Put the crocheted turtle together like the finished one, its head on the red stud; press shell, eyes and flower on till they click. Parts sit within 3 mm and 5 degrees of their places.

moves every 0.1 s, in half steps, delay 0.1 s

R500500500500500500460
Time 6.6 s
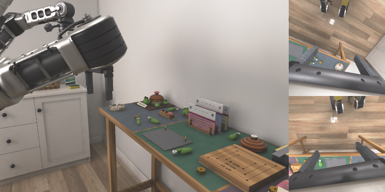C514 R464544423500600500431500573110e482501354 L418521486500600500431500572110e350480505

R506502501500500500460
R516506501500502500460
R540516501500506500466
R570530504500508500500
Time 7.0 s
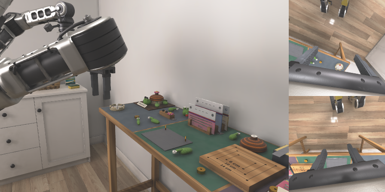C514 R467545423500600500432500574048e482501354 L418521486500600500431500572110e350480505

R595548505500510500500
R608562505500512500500
R612568505500514500500
R615570505502514499500e508524511
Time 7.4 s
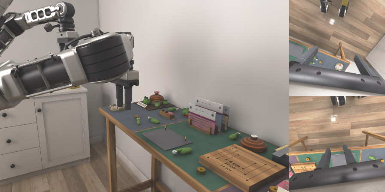C514 R488557424499600500439500579037e484508353 L418521486500600500431500572110e350480505

R615572505500514497500
R616572507500514497500
R616572507502512499500
R616570507502512499500
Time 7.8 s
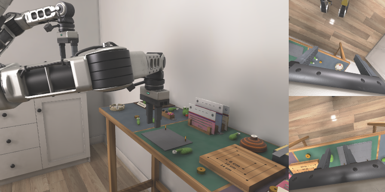C514 R513572425499600500448500585037e486514357 L418521486500600500431500572110e350480505

R609560507500512497500
R598548508500512497500
R575536507502510499500
R545524504
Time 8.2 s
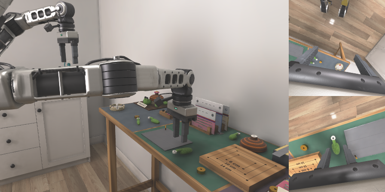C514 R536585425499600499455500590037e487521371 L418521486500600500431500572110e350480505

R522512503500502497500
hold
hold
hold
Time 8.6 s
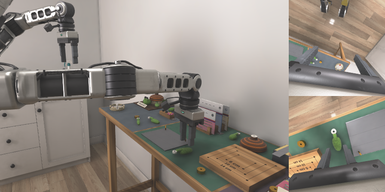C514 R540587426500600500457500590037e487524378 L418521486500600500431500572110e350480505

R500500500
R500504500
R500512500
R498524501
R498540501
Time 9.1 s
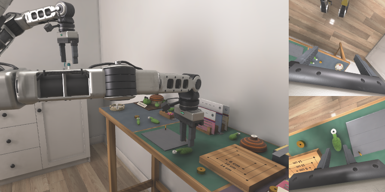C514 R540588426500600500457500590037e487525377 L418521486500600500431500572110e350480505

R500540503
R500530500
R500514500
R500506500
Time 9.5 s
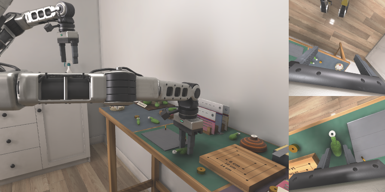C514 R540596426500600500457500590037e487528379 L418521486500600500431500572110e350480505

hold
hold
R500498500500500500482
hold
